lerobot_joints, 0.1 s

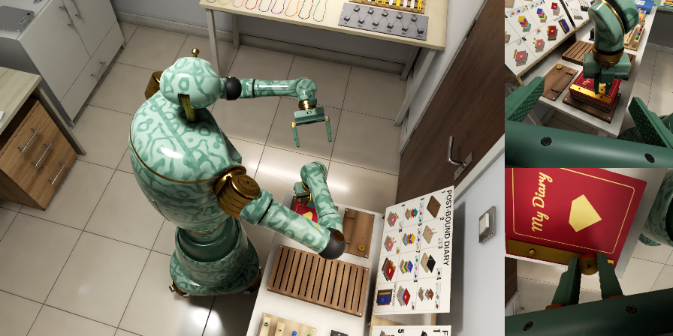R joints 59 54 -83 118 90 -96 -152, 358 -229 100, -1 0 -100, -92 39 1, 22. L joints 60 6 -52 66 -101 92 -112, 462 -105 273, -38 -83 -40, -86 48 -19, 110. Torso joints 373. Base. Camera -187 -711 1521, 27 44 -86, 84 -55 -2
{"right_j1.pos": 58.7, "right_j2.pos": 53.8, "right_j3.pos": -83.3, "right_j4.pos": 118.4, "right_j5.pos": 89.6, "right_j6.pos": -96.0, "right_j7.pos": -152.0, "right_grip.pos": 20, "left_j1.pos": 59.9, "left_j2.pos": 5.9, "left_j3.pos": -52.1, "left_j4.pos": 66.4, "left_j5.pos": -101.5, "left_j6.pos": 92.4, "left_j7.pos": -111.5, "left_grip.pos": 100, "t1.pos": 372.9, "forward.pos": 0.0, "left.pos": 0.0, "turn_left.pos": 0.0}

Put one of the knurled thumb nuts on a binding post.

{"right_j1.pos": 58.9, "right_j2.pos": 52.7, "right_j3.pos": -83.4, "right_j4.pos": 117.8, "right_j5.pos": 89.8, "right_j6.pos": -96.4, "right_j7.pos": -151.3, "right_grip.pos": 0, "left_j1.pos": 59.9, "left_j2.pos": 5.9, "left_j3.pos": -52.1, "left_j4.pos": 66.4, "left_j5.pos": -101.5, "left_j6.pos": 92.4, "left_j7.pos": -111.5, "left_grip.pos": 100, "t1.pos": 372.9, "forward.pos": -0.1, "left.pos": 0.0, "turn_left.pos": 0.0}
